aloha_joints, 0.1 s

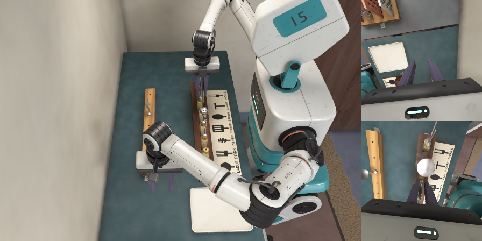R joints 140 46 -119 126 -56 81 -22, 321 -182 149, -3 0 -100, -100 0 3, 18. L joints 125 46 -112 90 -66 94 -49, 480 269 179, 0 0 -100, 100 0 0, 43. Torso joints 256. Base. Camera 438 804 1106, -2 -66 -75, -100 3 0
[2.185, 0.802, -1.951, 1.578, -1.156, 1.646, -0.864, 0.33, 2.443, 0.809, -2.069, 2.204, -0.976, 1.409, -0.384, 0.14, 0.256, 0.000, 0.000, 0.000]

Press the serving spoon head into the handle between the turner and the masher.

[2.186, 0.802, -1.951, 1.579, -1.156, 1.646, -0.863, 0.31, 2.442, 0.809, -2.070, 2.205, -0.977, 1.408, -0.383, 0.23, 0.256, 0.000, 0.000, 0.000]
